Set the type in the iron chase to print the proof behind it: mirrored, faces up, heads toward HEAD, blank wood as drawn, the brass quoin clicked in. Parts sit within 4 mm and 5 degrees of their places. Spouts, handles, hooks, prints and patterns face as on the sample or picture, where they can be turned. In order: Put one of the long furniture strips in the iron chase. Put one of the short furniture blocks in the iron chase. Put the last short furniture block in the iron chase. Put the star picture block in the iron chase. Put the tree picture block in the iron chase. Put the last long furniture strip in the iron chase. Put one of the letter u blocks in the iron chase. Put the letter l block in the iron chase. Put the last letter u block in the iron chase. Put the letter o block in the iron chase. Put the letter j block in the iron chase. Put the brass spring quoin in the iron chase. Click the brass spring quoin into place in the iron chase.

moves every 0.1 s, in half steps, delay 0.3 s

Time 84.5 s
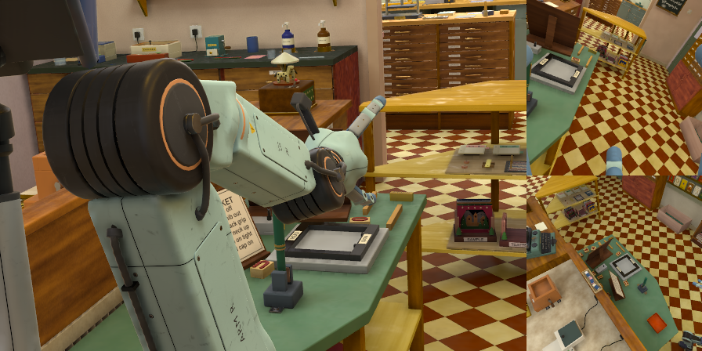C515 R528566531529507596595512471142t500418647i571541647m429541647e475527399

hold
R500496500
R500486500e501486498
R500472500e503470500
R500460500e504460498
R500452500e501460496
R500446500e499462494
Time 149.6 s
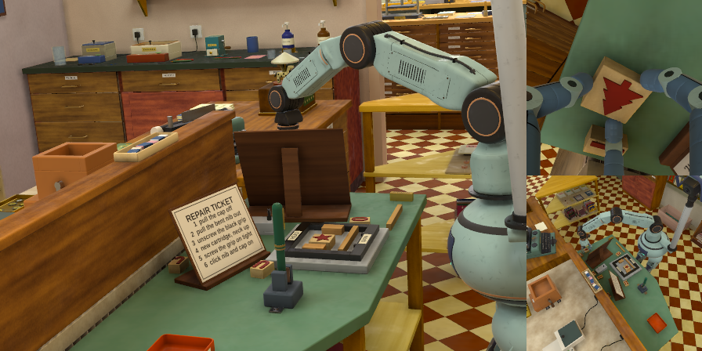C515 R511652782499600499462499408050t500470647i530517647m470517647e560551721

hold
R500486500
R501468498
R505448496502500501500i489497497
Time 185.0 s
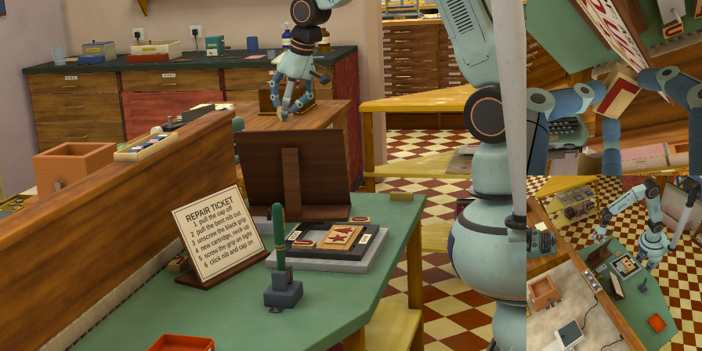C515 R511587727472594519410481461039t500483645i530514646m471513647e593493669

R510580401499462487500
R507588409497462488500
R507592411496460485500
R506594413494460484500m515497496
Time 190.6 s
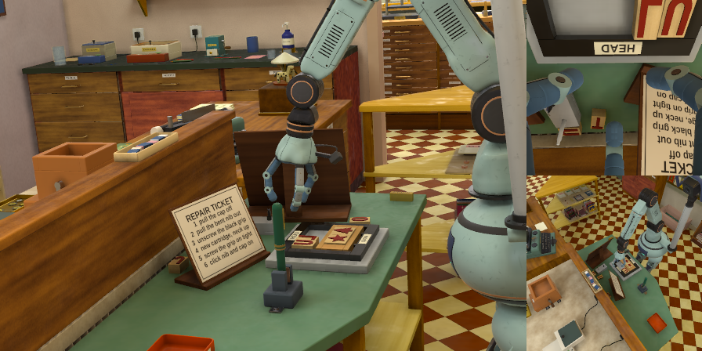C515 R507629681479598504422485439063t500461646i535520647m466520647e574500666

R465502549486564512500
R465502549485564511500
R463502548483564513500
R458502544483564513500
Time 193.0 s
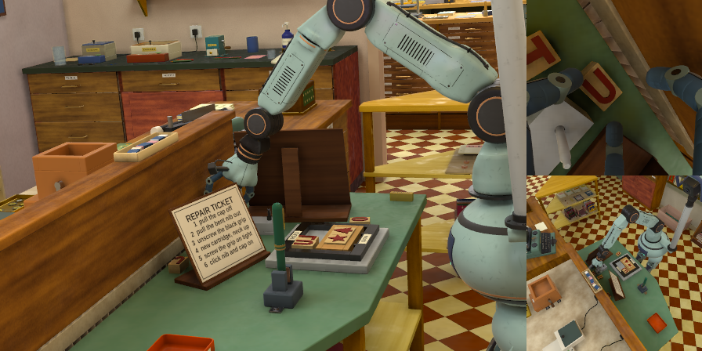C515 R467645720454587519495475597063t500461646i535520647m466520647e549525684

R496512502
R497508500
hold
hold
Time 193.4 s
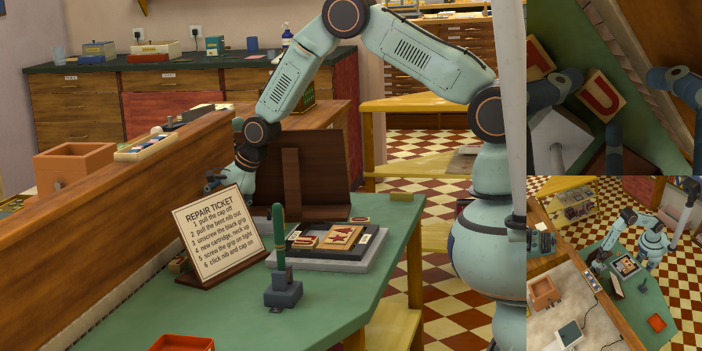C515 R466649721454587520495475597063t500461646i535520647m466520647e547529685

hold
Rt500510500i490495500m509495500
Rt500503500i495498499m505497499
Rt500503500i497498500m503498500
Ri499499500
Rt500505499i495497499m505496499
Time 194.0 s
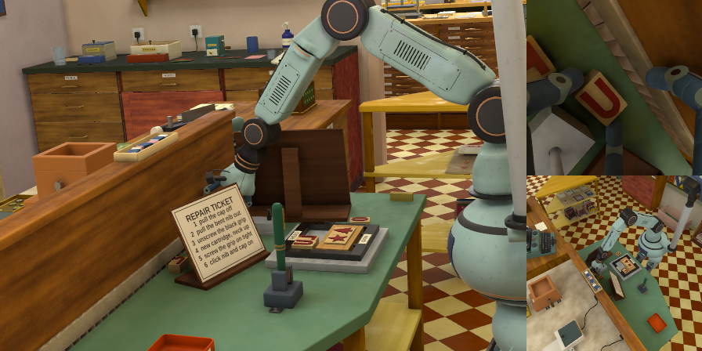C515 R465650721454587519495475597059t500463646i533519647m467519647e546530685

Rt500509498i491495497m510494497
Rt500510497i489494496m513492495
Rm511491496
Rt500510498i495497499m509489497
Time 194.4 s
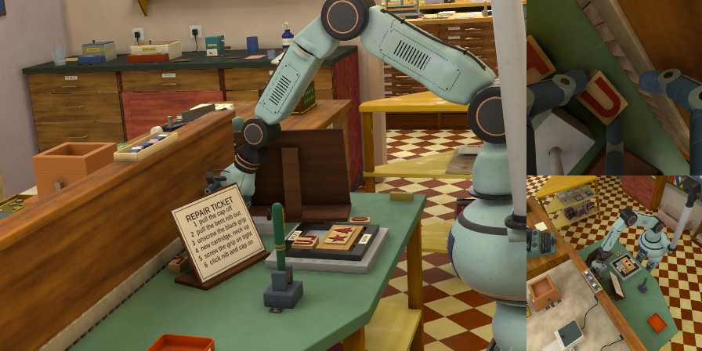C515 R465650721454587519495475597053t500465646i528516646m470518647e546530685

Rm508488497
hold
hold
hold
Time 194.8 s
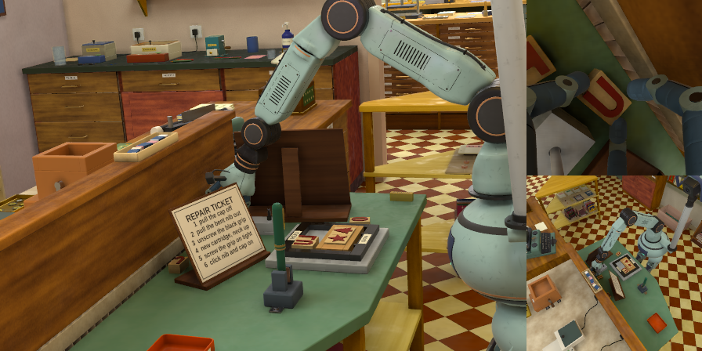C515 R465650721454587519495475597042t500467646i518510643m473520646e546530685

R500486500t500509497m508487496
R500470500
R502450497504494498500
R504434491508486496500
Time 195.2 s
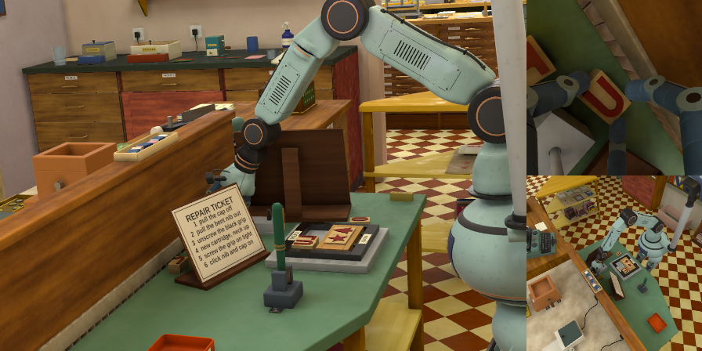C515 R465649721454587519495475597041t500467647i517510643m473520646e547529685

R507428480511470491500
R510432473518456486500m508487496
R511444471523446482500
R511456471526440481500
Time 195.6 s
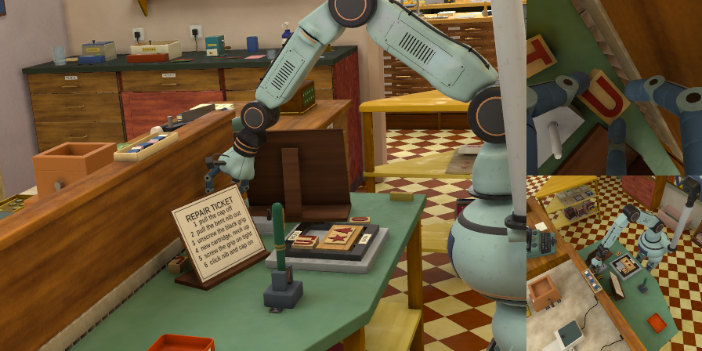C515 R466638719454587519486472595041t500467647i517510643m473519646e550524683

R516468474523440482500
R522474476523440482500m507487496
R525480479523438482500
R528486481522438484500
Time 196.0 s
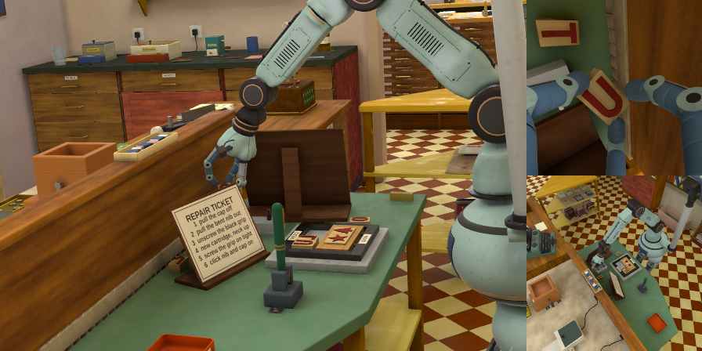C515 R468626713458589517445461574042t500467647i517510643m472519646e556515678

R530490482522438486500
R530494482522438486500
R532496483522438486500
R532498483522438486500
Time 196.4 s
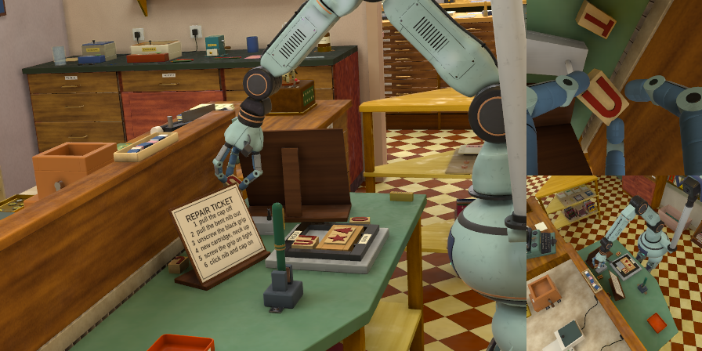C515 R475622708463592514412461528042t500467647i517510643m471518646e562510675

R533500482521438488500
R531502481520438490500
R531502481520436490500
R530502479521436488500
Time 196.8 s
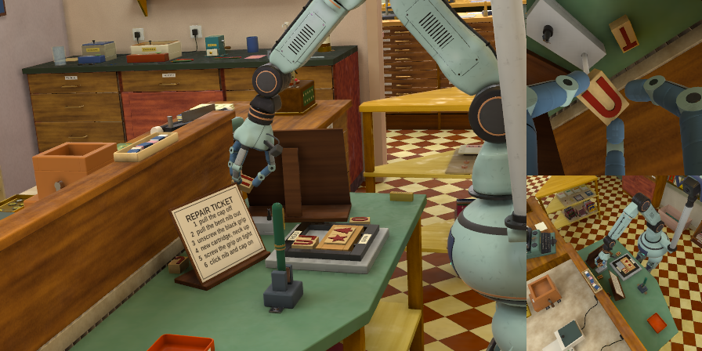C515 R482622704466593513407468484042t500467647i517510643m471518646e565507673

R531504478520436490500
R531506478520436490500
R530506479521438491500
R528506478520438492500
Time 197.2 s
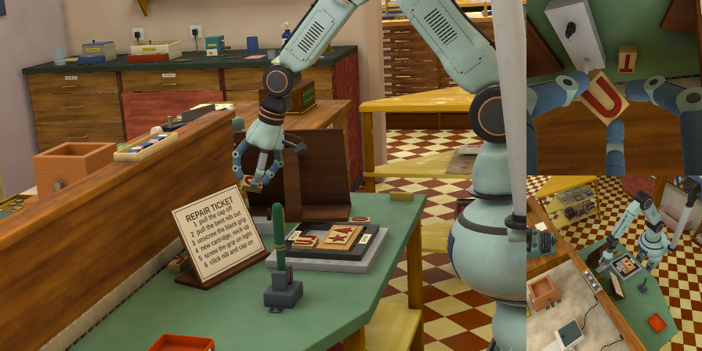C515 R488622700468594511424481437042t500467647i517510643m471518646e568504672

R529506477519436491500
R528508478520436490500
R528510478521436488500
R528510478521438488500
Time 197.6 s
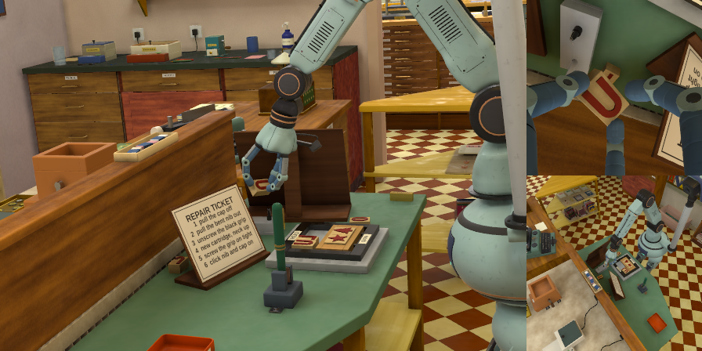C515 R495624695469594510462497408042t500467647i517510643m471518646e572502670

R528508478521438488500
R528510478521438485500
R526510477523440482500
R525512476522442479500
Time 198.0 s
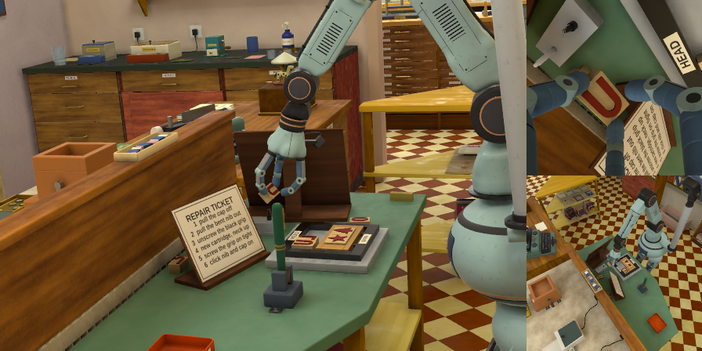C515 R501626690472595511510514402042t500467647i517510643m471518646e574500668

R524512478522442476500
R524512480524444473500
R522512479524446470500
R521514478522446466500
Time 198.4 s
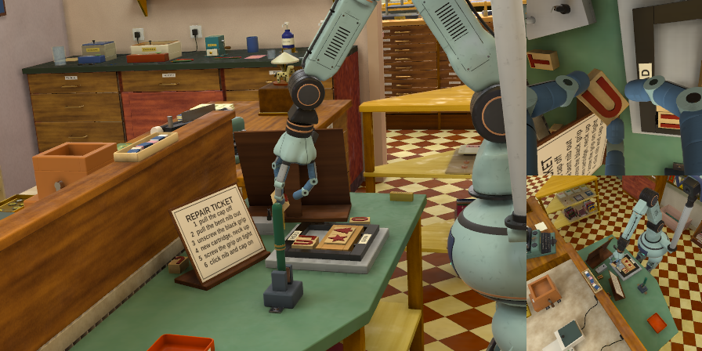C515 R507628685480597516555525420042t500467647i517510643m471518646e574500665

R520514480522450462500
R521516481522452459500
R518518481519456460500
R516520482515460462500
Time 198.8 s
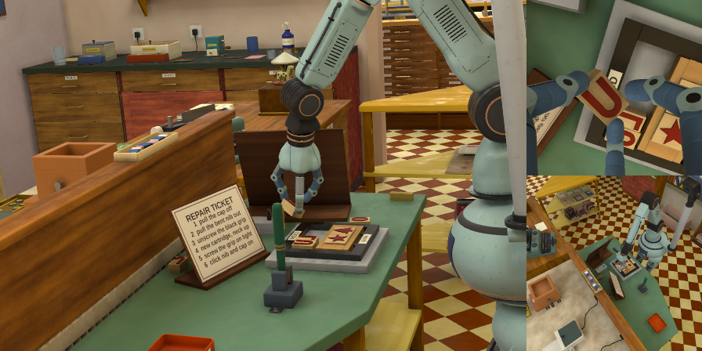C515 R513631680494596527587518455042t500467647i517510643m471518646e571501661

R515522486512468467500
R513520489510474473500
R507516493507482480500
R505512494504490488500
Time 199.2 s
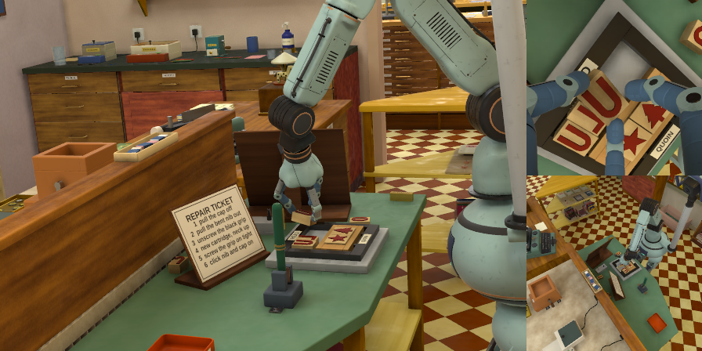C515 R517635677511591541599494487042t500467647i517510643m471518646e562507656

R504508498502496494500
hold
hold
hold
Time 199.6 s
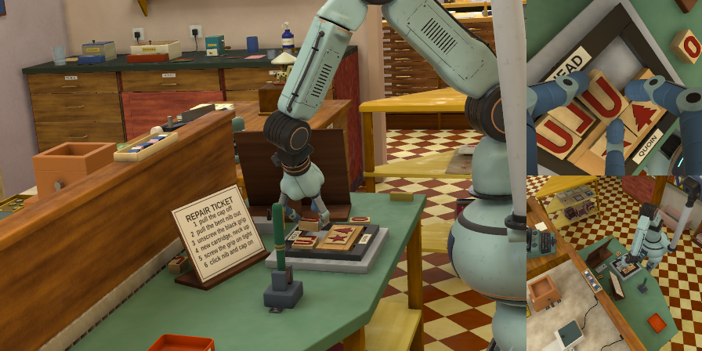C515 R519638676518587546598481498042t500467647i517510643m471518646e556511653

R498504499498498499500
R498508499500496497500
R500510500500496497500
R500510500500496497500
R500512500500496497500
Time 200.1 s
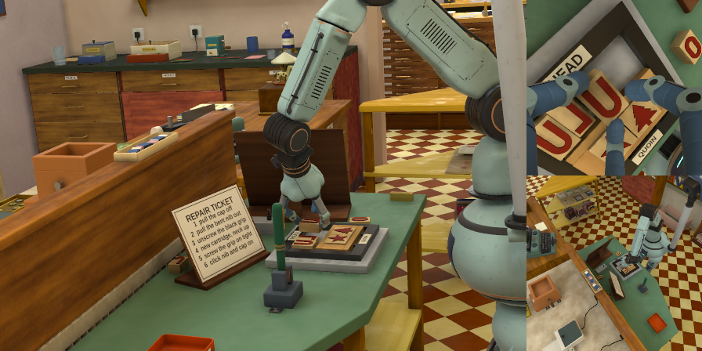C515 R519639676518587546598480499042t500467647i517510643m471518646e556512653

R498512499501496498500
R497510500
R498508499
R496504495
